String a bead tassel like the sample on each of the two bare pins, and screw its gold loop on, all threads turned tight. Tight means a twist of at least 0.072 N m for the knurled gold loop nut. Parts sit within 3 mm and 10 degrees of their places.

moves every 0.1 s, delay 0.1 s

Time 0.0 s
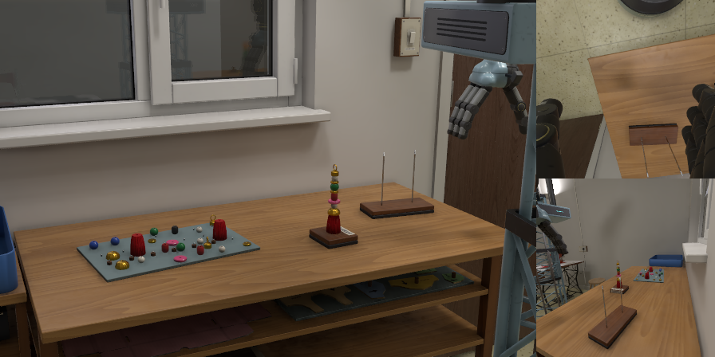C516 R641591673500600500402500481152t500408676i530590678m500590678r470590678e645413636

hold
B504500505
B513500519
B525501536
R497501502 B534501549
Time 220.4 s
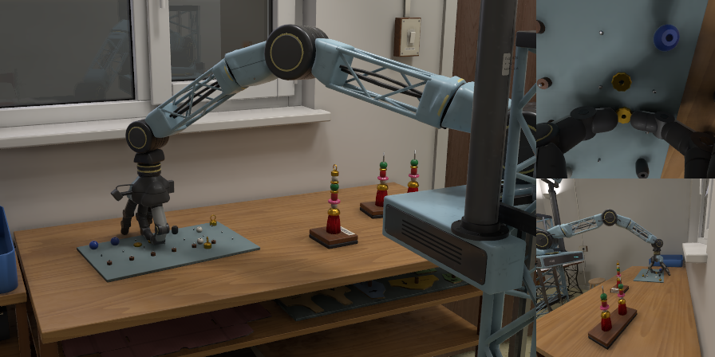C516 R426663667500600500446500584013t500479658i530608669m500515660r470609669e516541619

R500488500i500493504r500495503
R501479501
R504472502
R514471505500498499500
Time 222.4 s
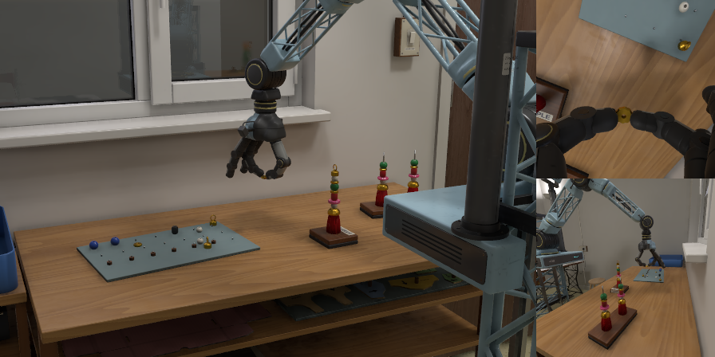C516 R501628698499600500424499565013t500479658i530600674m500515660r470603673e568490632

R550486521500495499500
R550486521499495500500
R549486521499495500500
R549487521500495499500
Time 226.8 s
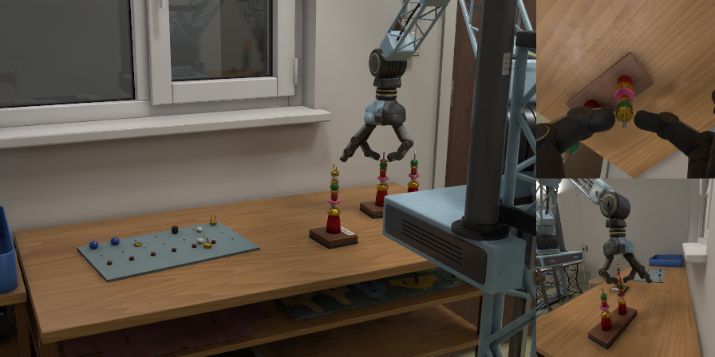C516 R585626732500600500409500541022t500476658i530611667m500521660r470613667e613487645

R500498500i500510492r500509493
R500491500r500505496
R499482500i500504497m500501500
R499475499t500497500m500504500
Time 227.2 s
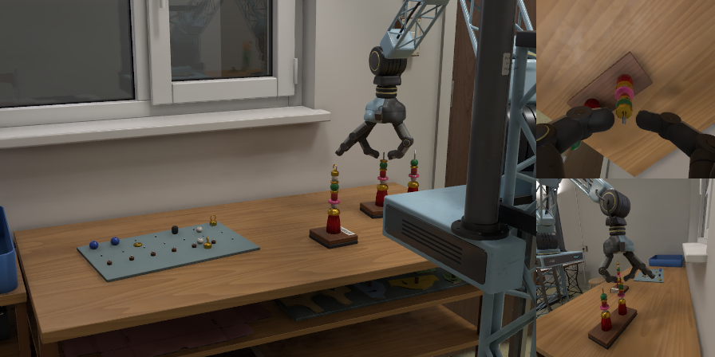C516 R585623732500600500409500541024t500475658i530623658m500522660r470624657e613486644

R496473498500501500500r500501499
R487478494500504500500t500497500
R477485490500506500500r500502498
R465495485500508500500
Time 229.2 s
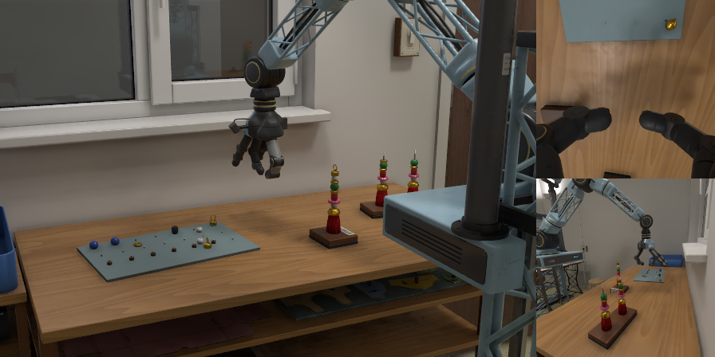C516 R496628694501600500458501591031t500472658i530625657m500526660r470622659e562490628

R451511478501511500500
R451511478500511500500
R451511478500511501500
R452510478500511501500
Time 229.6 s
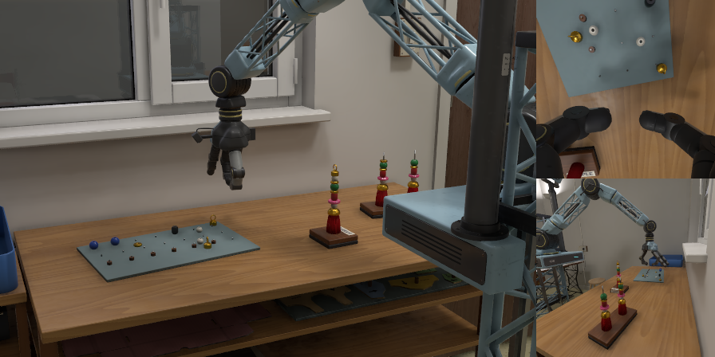C516 R474633684501600500474500597031t500472658i530625657m500526660r470622659e548497624

R452510478500511500500
R452511478500511500500
R451511478500511501500
R451510478501510501500
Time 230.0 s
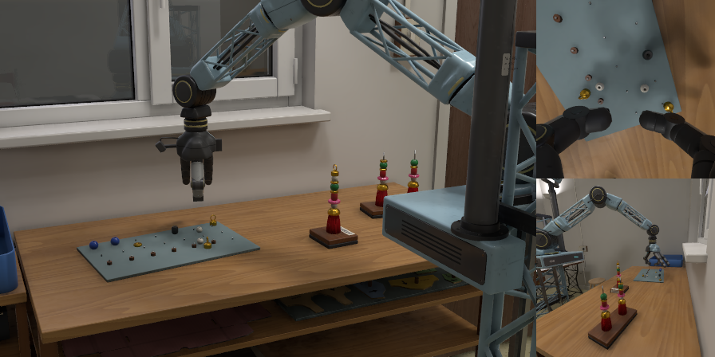C516 R453637675501600500491500600031t500472658i530625657m500526660r470622659e534507618

R452511479501510500500
R452512478500511500500
R453513479500511501500
R459514482500510501500
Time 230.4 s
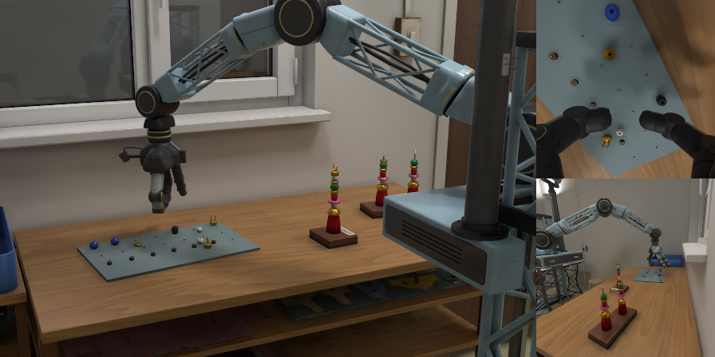C516 R431642665501600500508500600031t500472658i530625657m500526660r470622659e521521612

R466516485500508501500
R479516491500506501500
R490514496500504501500
R498508499
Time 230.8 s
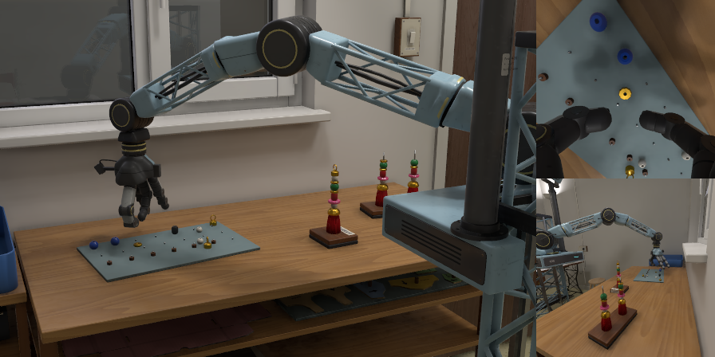C516 R419649660501600500520500598031t500472658i530625657m500526660r470622659e512536609

hold
hold
hold
hold
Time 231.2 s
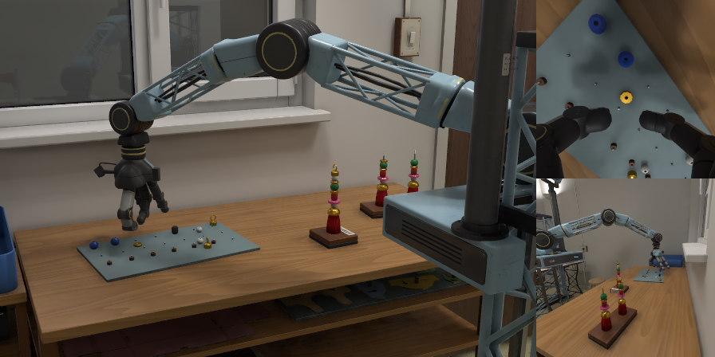C516 R418651660500600500520500598031t500472658i530625657m500526660r470622659e512537609

hold
R500508501
R500516502
R500524501
R500525500
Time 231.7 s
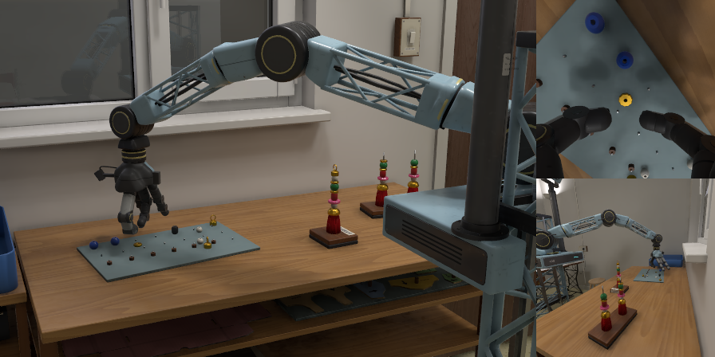C516 R418654660500600500520500598031t500472658i530625657m500526660r470622659e511540609

R501520500501501500500
R500514501
R500506500
hold
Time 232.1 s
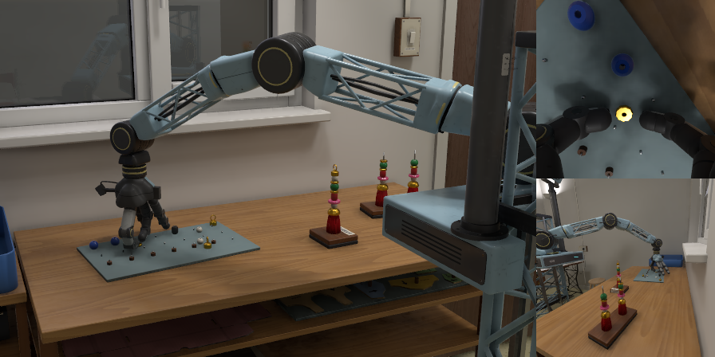C516 R418663660500600500521500598031t500472658i530625657m500526660r470622659e510545609

hold
Rt500504500m500497500r500502498
Rt500505500m500495500
hold
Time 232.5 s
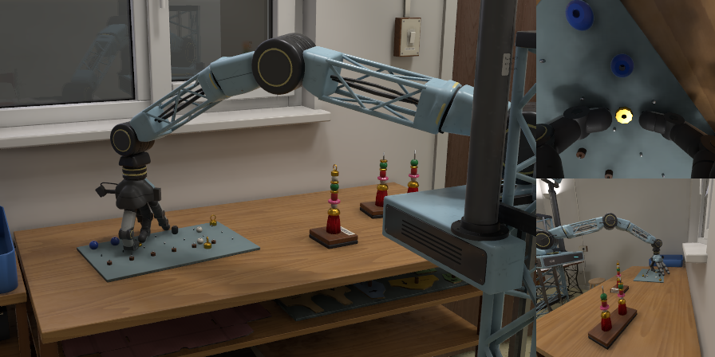C516 R418664660500600501521499598028t500473658i530625657m500525660r470622659e510545609

Rt500504500m500495500
Rm500495500
Rt500503500m500495500
Rt500503500m500495500
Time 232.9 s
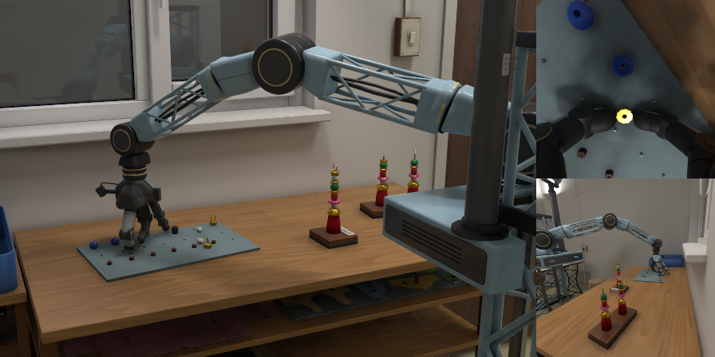C516 R418663660500600500521499598018t500477658i530625657m500518660r470621660e510545609

Rt500504500m500495500
Rt500500499m500499499
Rt500501498i500496503m500496498r500501499
Rt500502498i500493506m500496497r500497503
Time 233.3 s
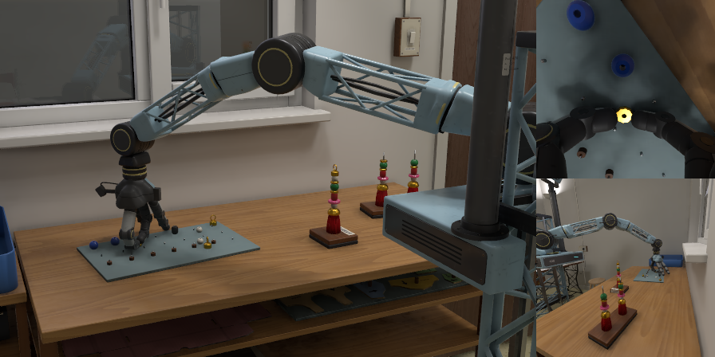C516 R418663660500600500521500598015t500478658i530625657m500516660r470621660e510545609

Rt500503499i500493506m500495498r500494505
Rt500503499i500492506r500493505
Ri500492506r500493506
R500501500i500492506r500493505
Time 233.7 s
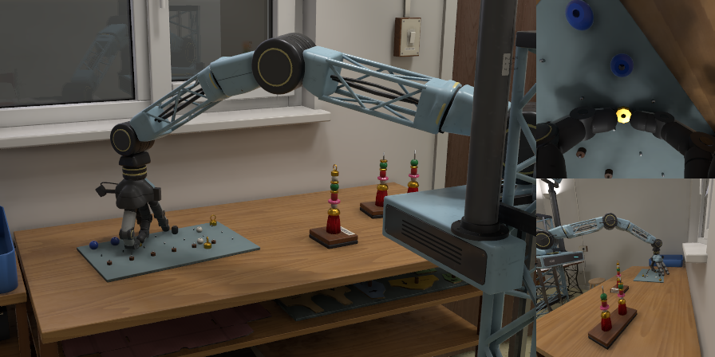C516 R418663660500600501521499598013t500479658i530616664m500515660r470618663e510545609

Rt500504498i500492505r500492506
Ri500492505
R500498499
R500493499i500493504m500495498
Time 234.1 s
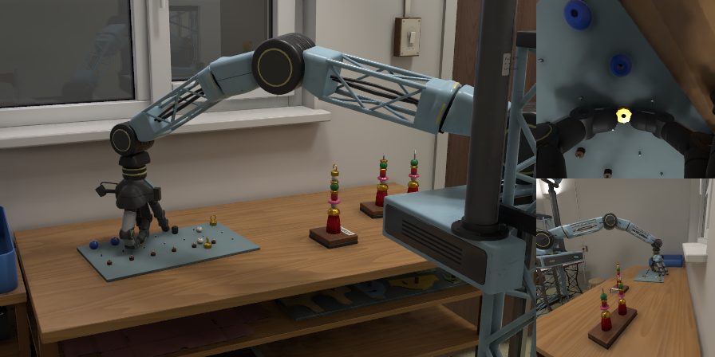C516 R418663661501600501521498598013t500479658i530606670m500515660r470616664e509545609

R500485499
R501475500499499501500
R508470503499497500500t500503499r500498501
R518472508499495500500
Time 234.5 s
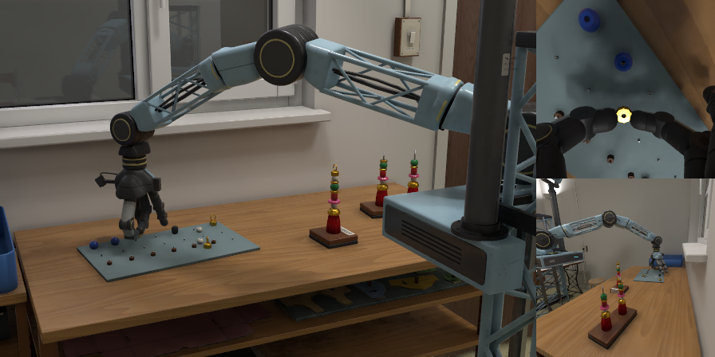C516 R419655660500600501520500598013t500479658i530601674m500515660r470610669e511540609

R530476514500493500500r500498501
R541480518500492500500r500496502
R546483519499491500500
R548486521500491500500r500496502
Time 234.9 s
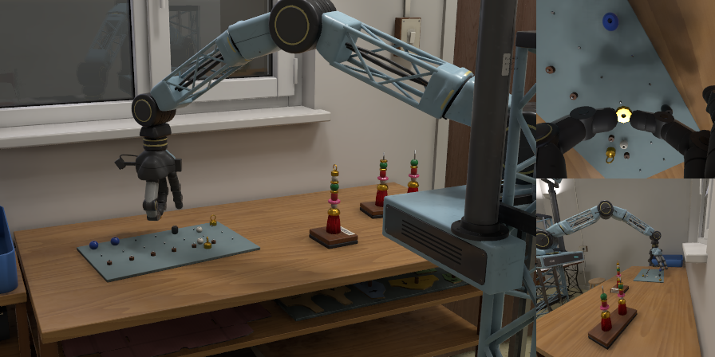C516 R433646667500600500509500600013t500479658i530600674m500515660r470606671e519525611

R549488521500491499500r500496502
R550488521500491499500
R549488521500491499500r500496502
R549488521500491499500
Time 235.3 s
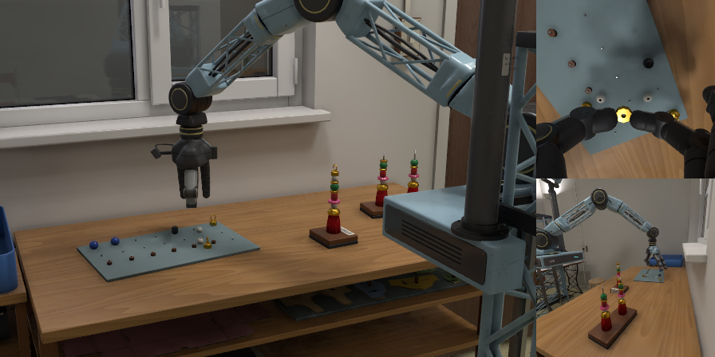C516 R455640676500600501495499600013t500479658i530600674m500515660r470602673e531510617

R549488521500491500500
R550489521499492500500
R549488521499492499500
R548489521500491499500
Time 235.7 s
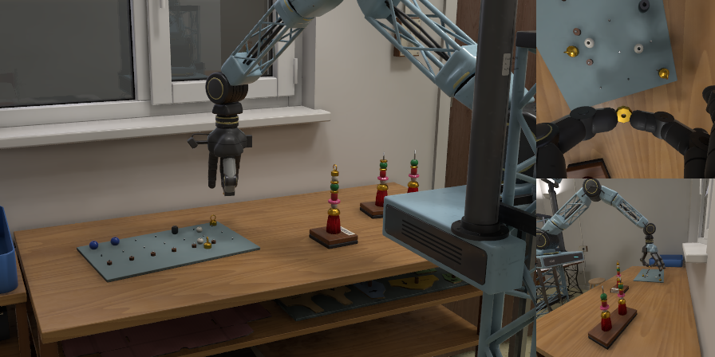C516 R477635685499600500481500598013t500479658i530600674m500515660r470600674e545499622

R549489521500491499500
R550488522500491500500
R549488521500491500500
R549489521500491499500
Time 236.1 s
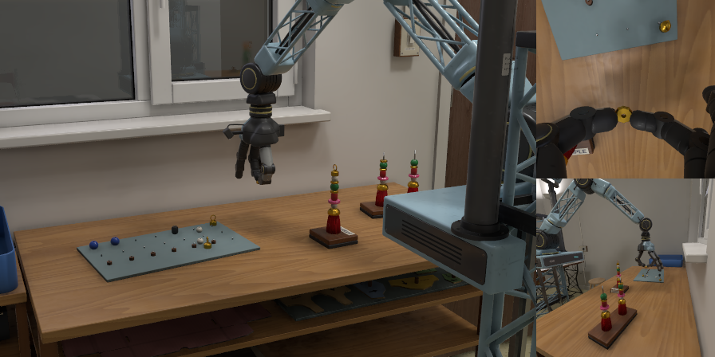C516 R499630694499600501467499595013t500479658i530600674m500515660r470600674e559491626

R549489521500491499500
R549489521499491500500
R549488521499492500500
R549489521500492499500
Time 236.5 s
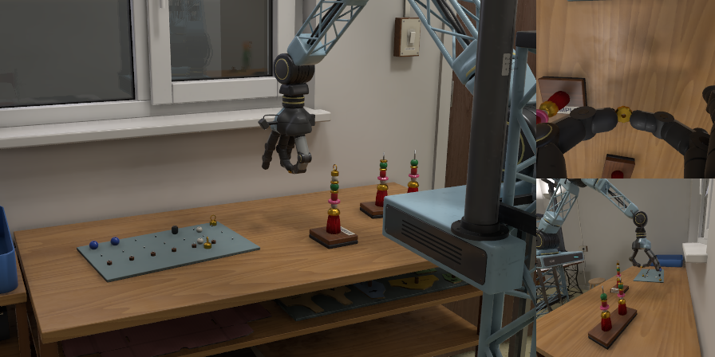C516 R520626703499600500454500589013t500479658i530600674m500515660r470600674e573485630

R549489521500491499500
R549488521500491500500
R550489521500491500500
R549489521500491499500
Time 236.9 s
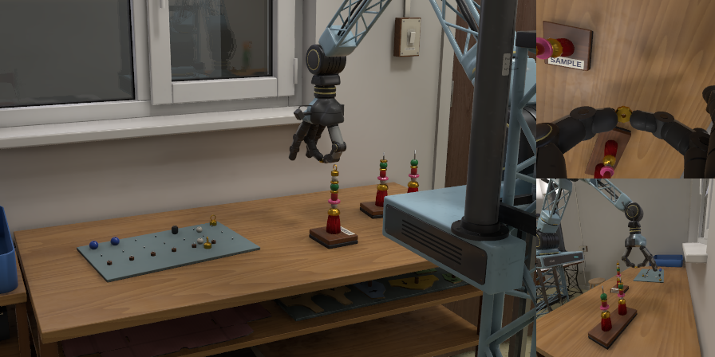C516 R542621712499600500443500582013t500479658i530600674m500515660r470600674e586481632

R549489521500492499500
R549489521500492500500
R550489521500491500500
R549489521500491500500
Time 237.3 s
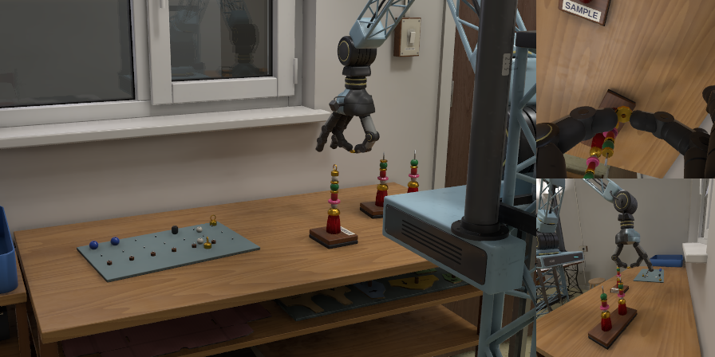C516 R564616721500600500432500573013t500479658i530600674m500515660r470600674e598479634

R549489521500491500500e530499506
R549488521500491499500
R549489521500491499500
R548490521500492500500
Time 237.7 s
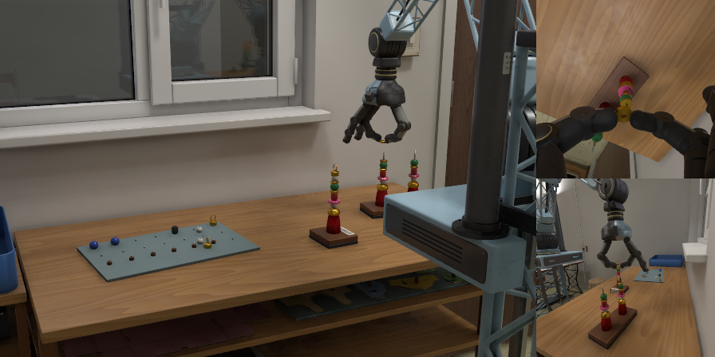C516 R586611730500600500422500563013t500479658i530600674m500515660r470600674e611479636

R547492519500492500500
R542495517501493500500
R530501513501494500500
R519506508500496499500
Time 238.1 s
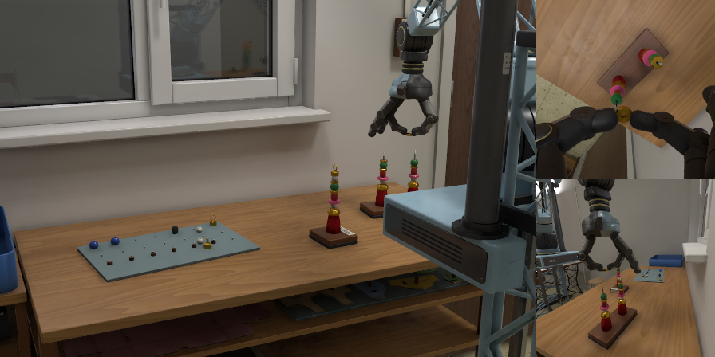C516 R605608737500600500416499553013t500479658i530600674m500515660r470600674e621481639

R510507504500498499500
hold
hold
hold
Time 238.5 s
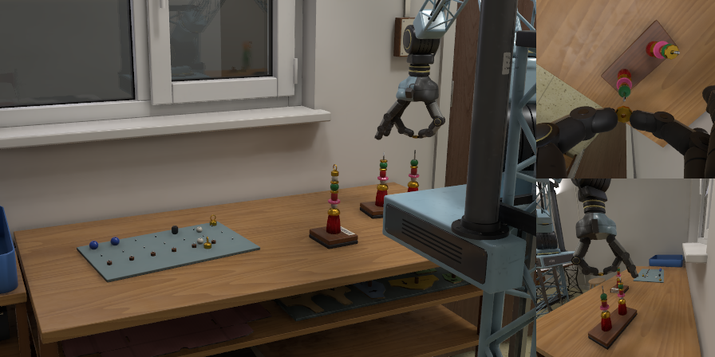C516 R609610739500600500414500551013t500479658i530600674m500515660r470600674e624483641

hold
R500506500
R500513500
R500516500
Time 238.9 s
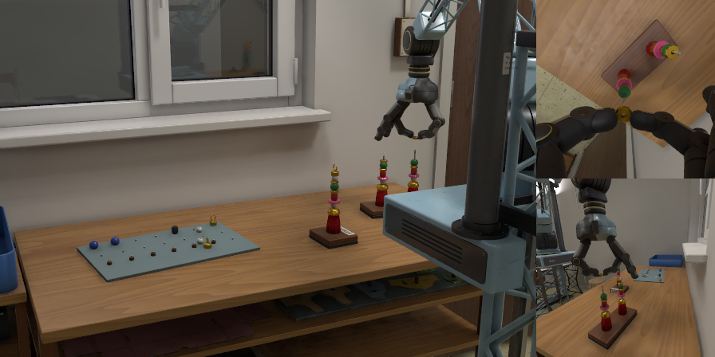C516 R608612739500600500414500551013t500479658i530600674m500515660r470600674e623483641

R500515500
R500511499
R500508499
R500506500
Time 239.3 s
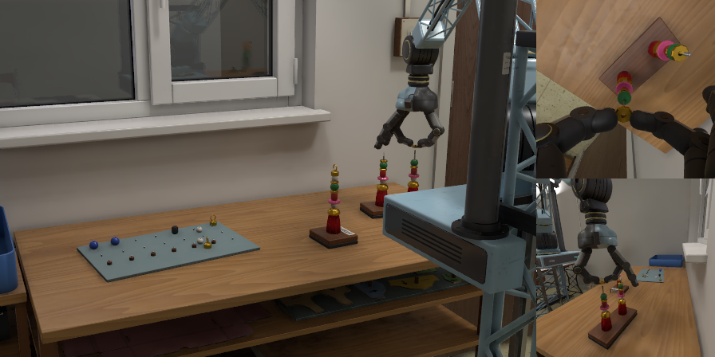C516 R608618739500600500414500551013t500479658i530600674m500515660r470600674e623485643

R500505501
R500504501
R500504500
hold
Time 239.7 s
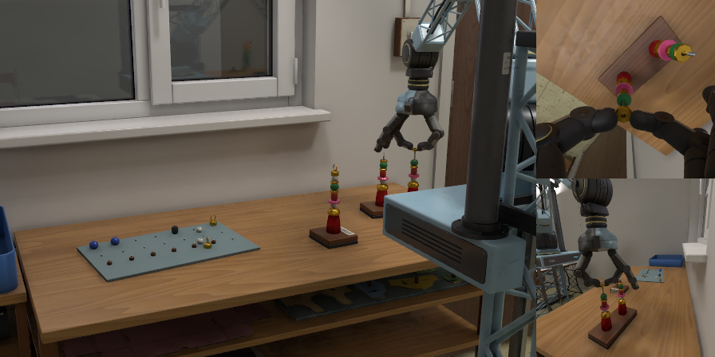C516 R608620739500600500414500551013t500479658i530600674m500515660r470600674e623486645

hold
hold
R500505500
R500511500m500496498
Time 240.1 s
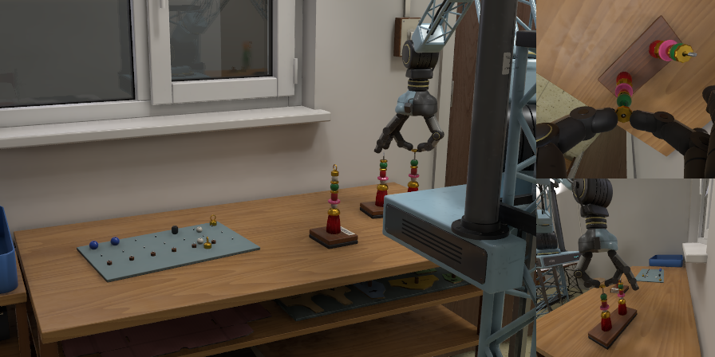C516 R608620739500600500414500551013t500479658i530600674m500515660r470600674e623487645

R500513500t500501500m500499500
R500511500t500499500m500501500
R500507500
Rt500498500m500502500
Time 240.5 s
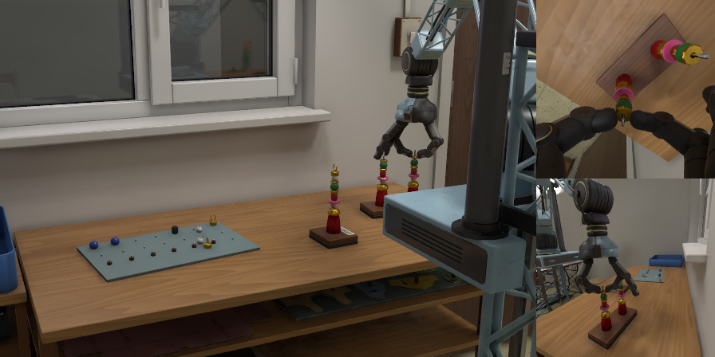C516 R608626739500600500414500551013t500479658i530600674m500515660r470600674e623489647

Rt500496500i500510494m500505500r500510494
Rt500497500i500516490m500506500r500516490
Rt500499500i500516489r500516490
Ri500514490r500513490
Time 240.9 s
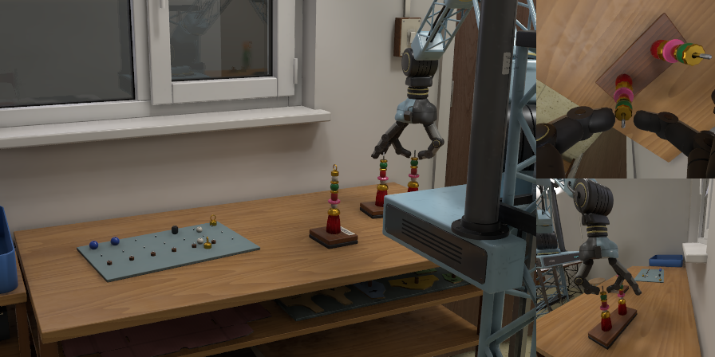C516 R608626739500600500414500551021t500476658i530611667m500520660r470611667e623489647

R500498500i500510492r500510492
R500491500r500507494
R500482500t500499500i500503497m500501500r500505496
R499475499t500498500m500502500
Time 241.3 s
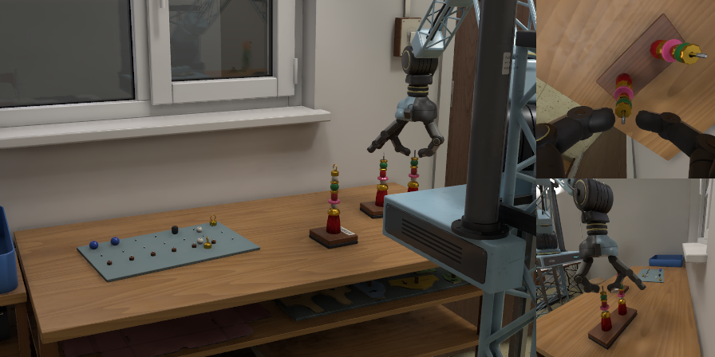C516 R608623739500600500414500551023t500476658i530623658m500522660r470623658e623488646

R497474498500499500500m500502500
R489479496
R478486492499499500500
R466495488499498500500
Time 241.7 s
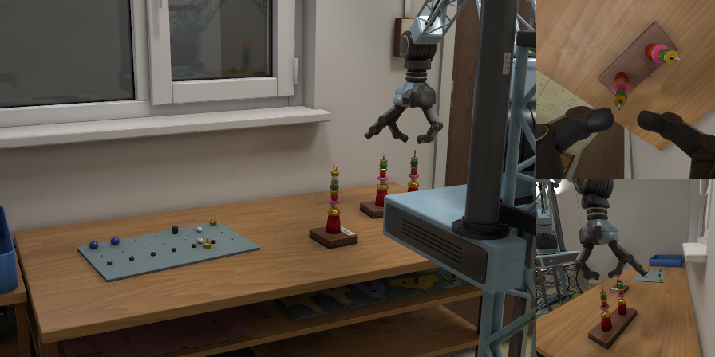C516 R605613738500600501413500550026t500474658i530624657m500524660r470625657e623484642

R457501485500497500500
R453506483500497500500
R451509482500497500500
R451511482500497500500
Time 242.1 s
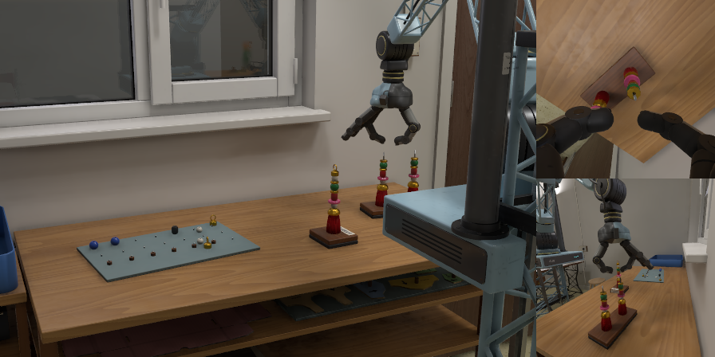C516 R586614731500600500411500546026t500474658i530624657m500524660r470625657e615482639

R451511482500497500500
R451511482500497500500
R451511483500497501500
R451511482500497501500
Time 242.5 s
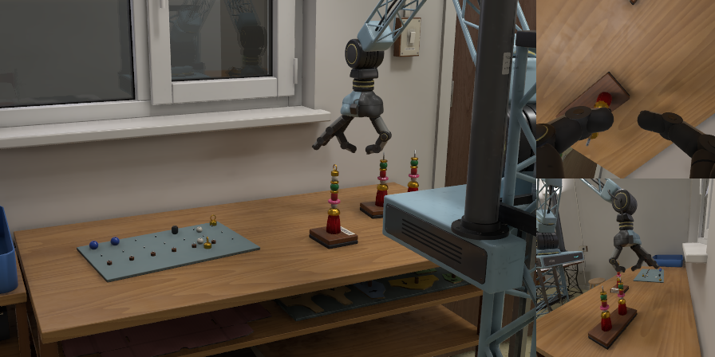C516 R565619724501600500409500542026t500474658i530624657m500524660r470625657e605482639

R451511482
R450511482500497500500
R451511482500497500500
R451511482500497500500
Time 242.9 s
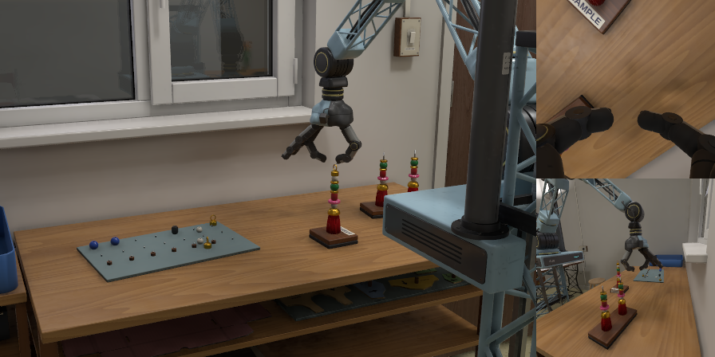C516 R543624716500600500408500539026t500474658i530624657m500524660r470625657e594485639

R451511483500497501500
R451511483500497501500
R452512482500497500500
R451511482500497500500
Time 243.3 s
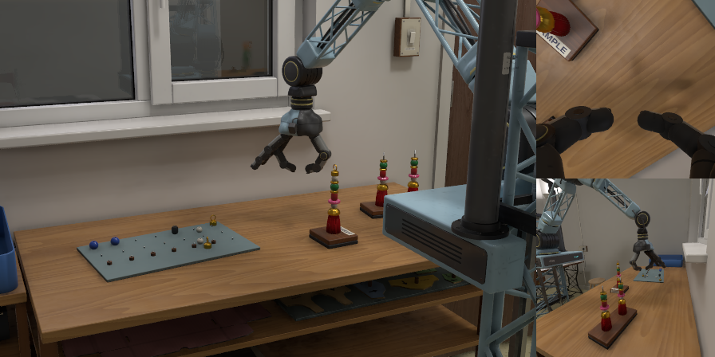C516 R521629709500600500406500535026t500474658i530624657m500524660r470625657e582489639

R451511482500497501500
R452511483500497501500
R452511482500497500500
R451511482500497500500
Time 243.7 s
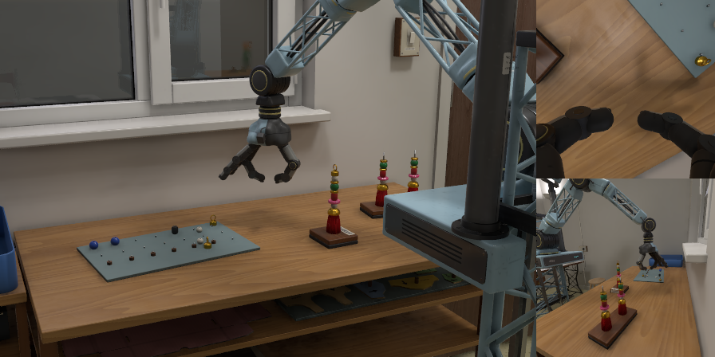C516 R500634701500600500405500530026t500474658i530624657m500524660r470625657e569495639

R451511482
R452511483501498501500
R452511482501497501500
R452512482500497501500
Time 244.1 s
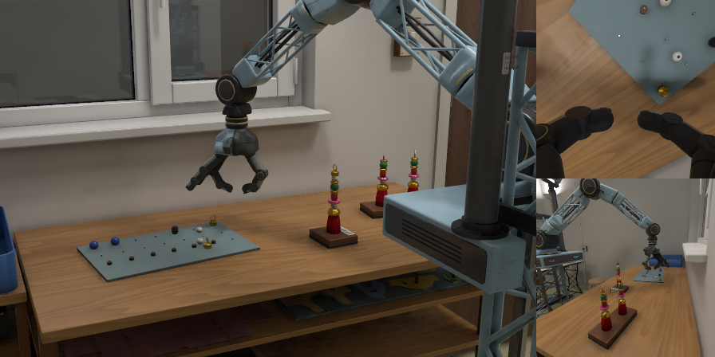C516 R478639694500600500404500527026t500474658i530624657m500524660r470625657e556504637

R453513483500497501500
R459515485500497500500
R467516488
R480516493501498501500
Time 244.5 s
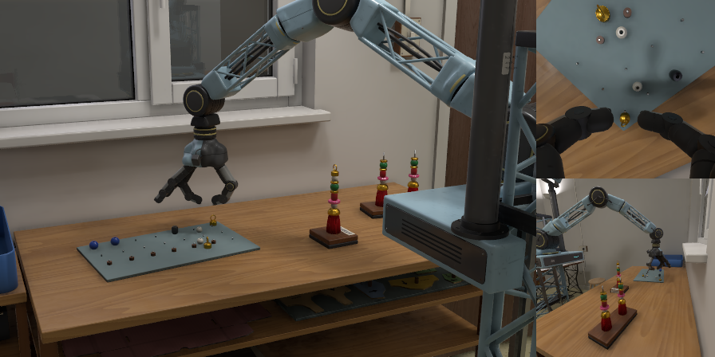C516 R458645687501600500403501523026t500474658i530624657m500524660r470625657e543515635

R491514497
R498508499
hold
hold
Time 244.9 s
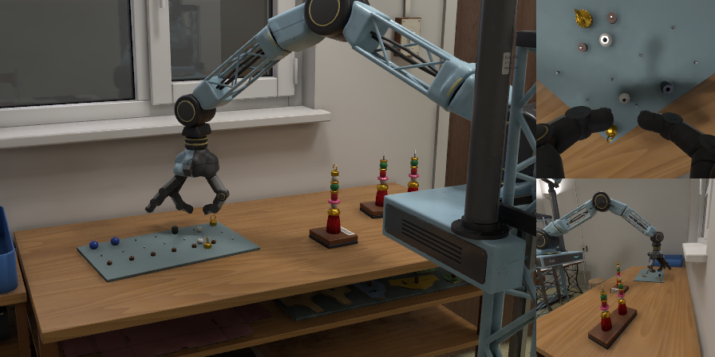C516 R454650685500600500402500521026t500474658i530624657m500524660r470625657e538520635

hold
hold
R500508500e501506505
R500516500e499511506
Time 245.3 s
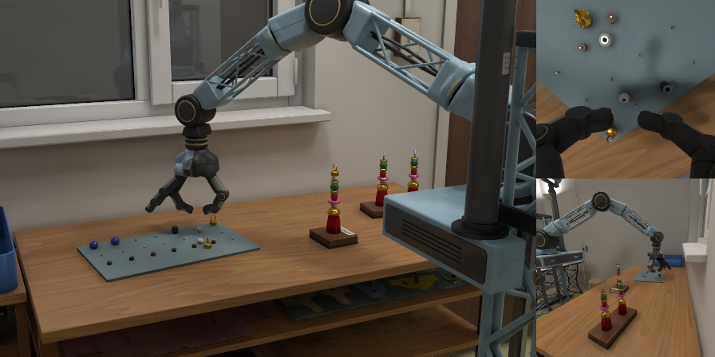C516 R454650685500600501402500521026t500474658i530624657m500524660r470625657e538520635

R501524500
R500524499
R500521500
R500514501
